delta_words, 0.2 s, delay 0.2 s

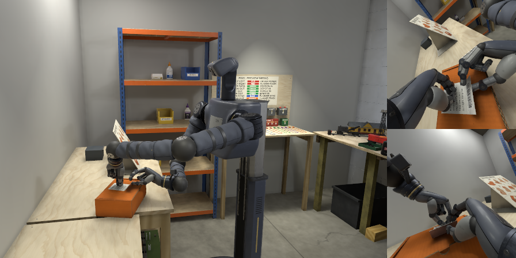R -276 502 1259, -88 26 -39, -46 -57 68, 10, tips 12 35 123, 23 58 124, 7 62 123, -10 42 57, -22 41 51. L -333 517 1252, 0 100 1, 27 1 -96, 0, tips 16 -44 119, 22 -57 122, 6 -58 122, -10 -40 63, -21 -39 57. Base. Camera 607, 0 20 98, 100 -1 0

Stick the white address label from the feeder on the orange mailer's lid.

R right 1 near 2 tipaway 0 open 18t506486501i500507501m500504502r500498506l502498507 L right 1 down 4 near 3 tipaway 0 open 30t498520506i503485504m501490503r499500503l500500502 B500500500
